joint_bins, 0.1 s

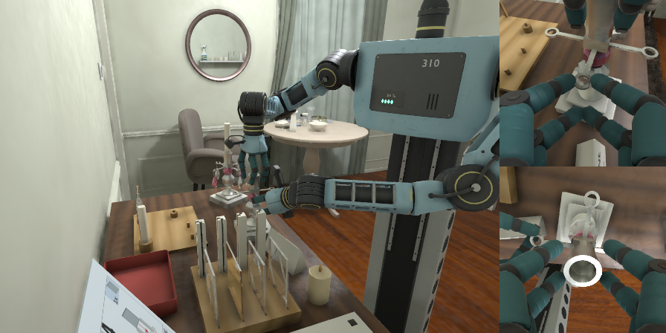R joints -26 58 18 135 61 -101 138, 312 -349 976, 0 0 -100, -31 -95 0, 37, tips 19 -26 131, 19 27 131, -19 25 131, -19 -26 131. L joints 31 -10 -64 64 -106 47 -153, 341 -281 914, -17 -85 -50, -98 19 0, 12, tips 19 14 131, 19 -14 130, -19 -6 128, -19 6 128. Torso joints 798. Base. Camera 926 262 1306, -66 -68 -32, -71 70 0

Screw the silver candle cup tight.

128 130 131 130 132 126 130 78 128 128 128 128 128 128 128 128 128 128 128 128 128 128 128 128 128 128 128 0 128 130 128 128 122 132 128 125 130 128 130 130 128 128 128 128
